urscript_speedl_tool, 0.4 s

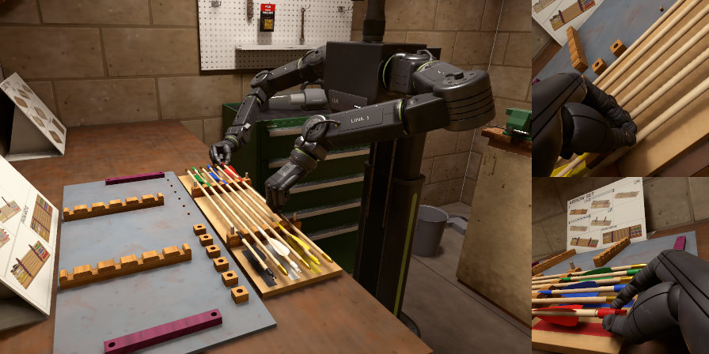R -134 406 1165, 25 45 -86, -89 -25 -39, 0, tips 13 31 104, 13 49 105, 6 37 56, -9 35 49, -18 34 45. L 34 394 808, -1 100 -1, 90 1 43, 0, tips 14 -38 105, 20 -45 105, 5 -41 104, -8 -34 51, -18 -34 46. Base. Camera 445, 0 36 93, 100 -1 0

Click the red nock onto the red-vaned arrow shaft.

speedl(in_tool([0.001, 0.000, 0.002, 0.00, 0.00, 0.00]), a=5) # right
rq_move(255) # right
set_thumb([-0.002, -0.014, 0.005]) # right
set_index([-0.003, 0.016, 0.005]) # right
set_middle([0.000, 0.000, 0.000]) # right
set_ring([0.000, -0.001, 0.000]) # right
set_little([0.000, 0.000, 0.000]) # right
speedl(in_tool([0.000, 0.000, 0.000, 0.00, 0.00, 0.00]), a=5) # left
rq_move(253) # left
set_thumb([0.000, 0.000, 0.000]) # left
set_index([0.000, 0.000, 0.000]) # left
set_middle([0.000, 0.000, 0.000]) # left
set_ring([0.000, 0.000, 0.000]) # left
set_little([0.000, 0.000, 0.000]) # left
set_base([0.000, 0.000, 0.000])
